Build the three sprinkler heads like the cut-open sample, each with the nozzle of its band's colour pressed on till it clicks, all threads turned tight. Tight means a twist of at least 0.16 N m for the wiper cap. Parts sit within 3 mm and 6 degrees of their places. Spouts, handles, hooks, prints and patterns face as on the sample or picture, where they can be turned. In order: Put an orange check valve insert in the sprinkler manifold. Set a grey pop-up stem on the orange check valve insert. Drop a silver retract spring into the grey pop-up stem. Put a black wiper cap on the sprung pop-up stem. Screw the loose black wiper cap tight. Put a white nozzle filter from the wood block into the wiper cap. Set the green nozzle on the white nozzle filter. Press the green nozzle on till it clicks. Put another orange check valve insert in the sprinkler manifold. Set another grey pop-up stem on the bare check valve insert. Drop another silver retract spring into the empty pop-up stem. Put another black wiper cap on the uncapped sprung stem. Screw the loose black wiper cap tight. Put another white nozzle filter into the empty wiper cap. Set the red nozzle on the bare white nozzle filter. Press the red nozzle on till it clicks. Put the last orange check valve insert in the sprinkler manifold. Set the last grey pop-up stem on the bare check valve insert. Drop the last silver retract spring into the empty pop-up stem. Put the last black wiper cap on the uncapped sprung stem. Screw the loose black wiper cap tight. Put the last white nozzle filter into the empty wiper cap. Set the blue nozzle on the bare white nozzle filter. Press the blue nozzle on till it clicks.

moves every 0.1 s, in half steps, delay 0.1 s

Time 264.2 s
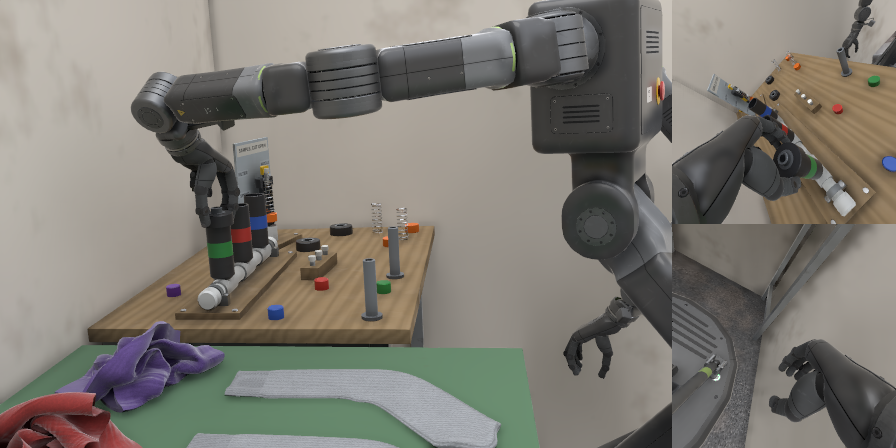C512 R634680644500600500414500551039t515520624i521574626m504575625r488575622l472577609e688564617 L446561557498600501458500409046t515486625i524425626m506425626r490457556l478458551e501508504

hold
hold
L496500497498496496500t500486498i499509498m500509497
L495500496497494495500t500497500i500502500m500502500
L494500494499492494500t500501500i500499500m500499500
L495500496500490496500t500501500i500499500m500499500
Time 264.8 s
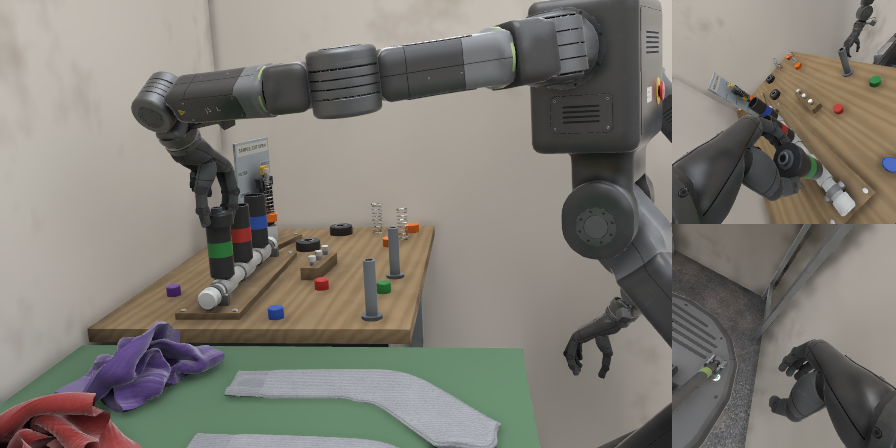C512 R634680644500600500414500551039t515520624i521574626m504575625r488575622l472577609e688564617 L446561557499600500460500409048t516487625i525424626m507424626r490457556l478458551e501508504

L496502497501478497500t500502500i500499500m500499500
L496502497499462498500t500503500i500498500m500499500
L496502497499430498500t500505500i499493500m500493500r500501502l500501501
L496502497499402498500t500502500m499493499r500503503l500502505
L497500499501394497500t499500500i499496500r500502506l500501504e550476410
